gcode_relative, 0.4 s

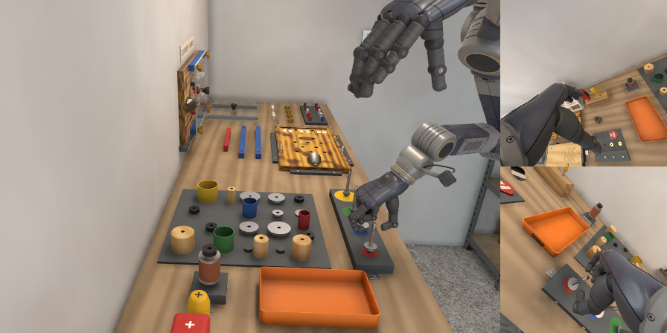R 349 -126 70, 1 0 -100, 100 -4 1, 25, tips 16 19 107, 16 74 108, 6 44 67, -10 42 59, -22 41 53. L 506 106 461, 0 0 -100, -100 0 0, 96, tips 15 12 123, 21 -106 124, 4 -106 125, -13 -107 122, -28 -104 102. Base. Camera 821 569 574, -24 -88 -41, -97 24 4

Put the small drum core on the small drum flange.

T1 G91 G1 X-0.3 Y0.1 Z44.5 A0.0 B0.0 C0.0 S26.4
T1 M100 (middle) 0.0 -0.8 5.3
T1 M100 (ring) 0.1 -1.5 4.8
T1 M100 (little) 0.5 -1.4 4.4
